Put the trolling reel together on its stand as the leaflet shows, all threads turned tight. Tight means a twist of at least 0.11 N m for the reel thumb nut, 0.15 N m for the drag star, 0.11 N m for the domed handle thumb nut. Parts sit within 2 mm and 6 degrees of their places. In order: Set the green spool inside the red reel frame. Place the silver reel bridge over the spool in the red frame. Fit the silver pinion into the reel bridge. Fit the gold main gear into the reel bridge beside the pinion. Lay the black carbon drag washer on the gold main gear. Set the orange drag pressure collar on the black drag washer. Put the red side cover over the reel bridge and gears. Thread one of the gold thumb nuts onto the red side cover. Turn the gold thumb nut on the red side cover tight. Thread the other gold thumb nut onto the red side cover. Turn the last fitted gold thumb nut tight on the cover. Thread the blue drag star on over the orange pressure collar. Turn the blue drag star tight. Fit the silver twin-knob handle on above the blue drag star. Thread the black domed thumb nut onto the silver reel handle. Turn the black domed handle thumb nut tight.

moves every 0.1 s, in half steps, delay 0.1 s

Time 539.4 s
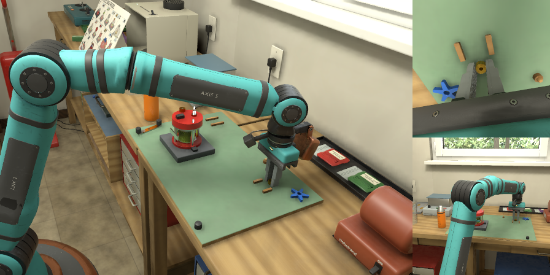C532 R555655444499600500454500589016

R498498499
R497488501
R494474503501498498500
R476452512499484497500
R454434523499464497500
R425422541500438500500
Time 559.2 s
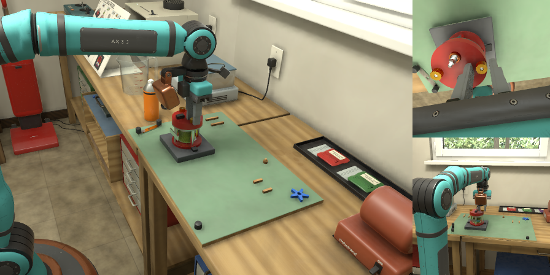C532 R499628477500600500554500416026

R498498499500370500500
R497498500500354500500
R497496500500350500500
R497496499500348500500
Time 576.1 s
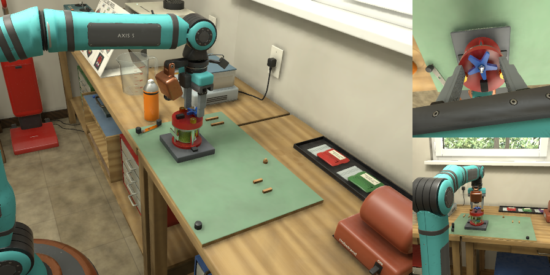C532 R499626487500600500559500419057

R498498499500492500500
R498498499500454500500
R497498500500410500500
R497496500500372500500
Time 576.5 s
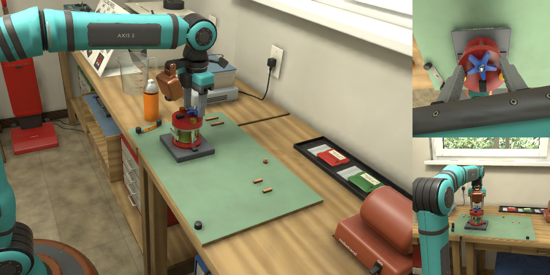C532 R499626487500600500568500426057

R497496500500354500500
R497496499500348500500
R497496499500346500500
R498496500500344500500
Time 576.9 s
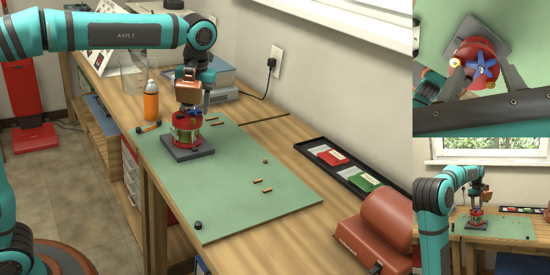C532 R499626487500600500600500493057

R498498500500344500500
R498498500500344500500
R498498499501346498500
R498496499501346498500
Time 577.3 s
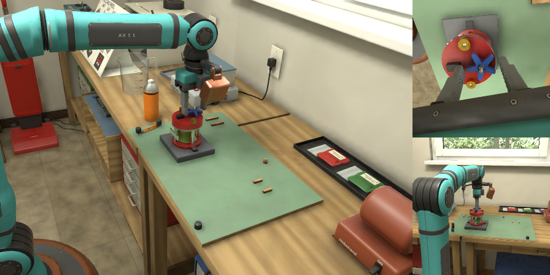C532 R499626487499600500573501569057

R497496500502344499500
R497496499500344500500
R498498501500344500500
R498498500500344500500
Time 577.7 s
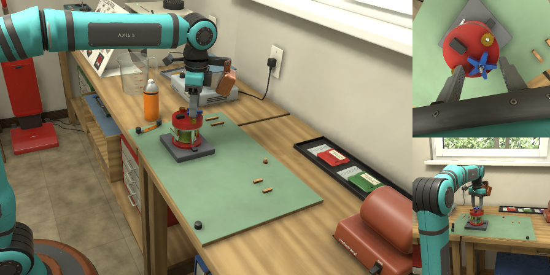C532 R499626487500600500499500600057

R498498500500344500500
R496498499500344500500
R497498498500346500500
R499498499500346500500
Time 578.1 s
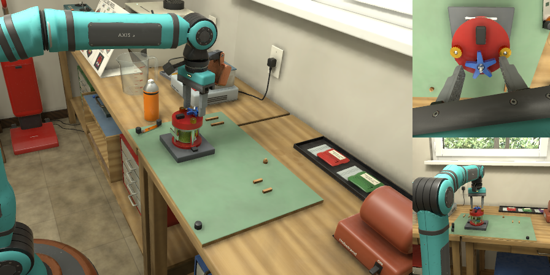C532 R499626487500600500425500566057

R497498500500346500500
R497498499501344502500
R498498500500344502500
R498496500500344500500
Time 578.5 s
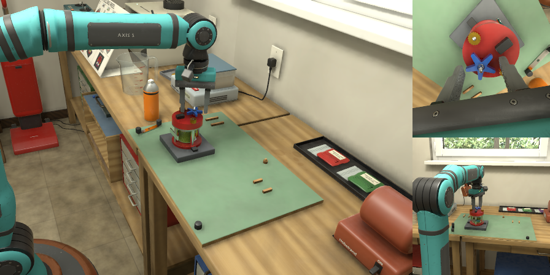C532 R499626487500600500401500490057

R498496500500344500500
R498496499500344500500
R498498499500344500500
R497498500500346500500
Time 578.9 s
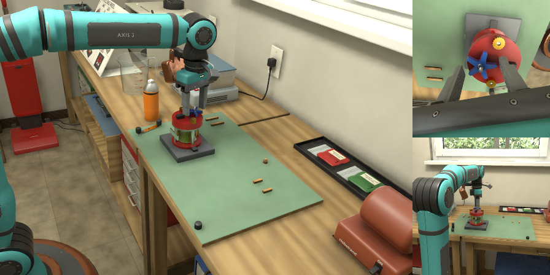C532 R499626487500600500441500420057

R497498499500378500500
R497498499500424500460
R498498500500464500460
R498498500500488500490
